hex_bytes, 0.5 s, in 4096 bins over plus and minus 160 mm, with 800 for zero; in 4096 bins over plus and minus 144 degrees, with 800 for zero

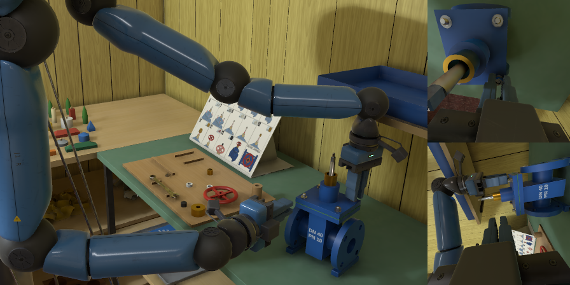R 161 506 920, 69 0 72, 0 100 0, 7. L 347 533 1046, -3 100 2, 82 1 57, 13. Base. Camera 1497, 1 37 93, 100 -2 0

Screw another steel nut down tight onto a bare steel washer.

800800800800800800E8D8068007FE7FF8027EDE67800800800
